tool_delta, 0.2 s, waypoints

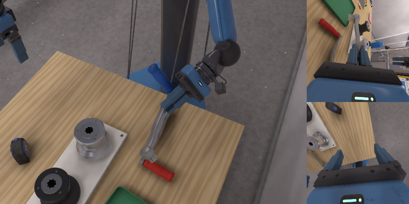R -405 601 586, -1 100 -7, -82 3 57, 94. L 40 689 450, -74 39 -55, -61 -74 28, 11. Base. Camera 862, 0 83 56, 100 0 0

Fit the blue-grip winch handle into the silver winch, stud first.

R500500500 L486532508489501486489 B500500500
